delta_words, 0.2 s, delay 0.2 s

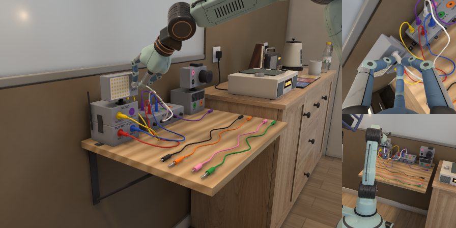R -99 151 889, -50 71 49, 69 67 -28, 11, tips 0 -18 146, 11 8 144, -6 7 141. Base. Camera 348, 0 28 96, 100 0 0

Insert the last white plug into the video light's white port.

R right 25 up 9 near 7 cw 1 close 4t500503499i501499502m494500504 B500500500
